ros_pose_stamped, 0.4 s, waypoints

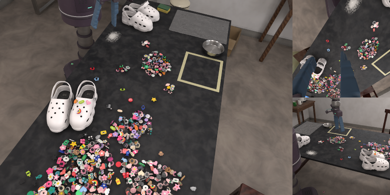R 546 29 1045, 4 -3 -100, -8 100 -3, 96. Camera 1534 -354 1733, -53 35 -77, 46 88 9
pose: {position: {x: 0.5461, y: 0.0294, z: 1.0448}, orientation: {x: -0.040, y: 0.999, z: -0.014, w: 0.017}}
gripper: {position: 0.0957}

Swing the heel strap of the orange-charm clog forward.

pose: {position: {x: 0.5782, y: -0.0169, z: 1.0208}, orientation: {x: -0.153, y: 0.983, z: -0.068, w: 0.074}}
gripper: {position: 0.0820}
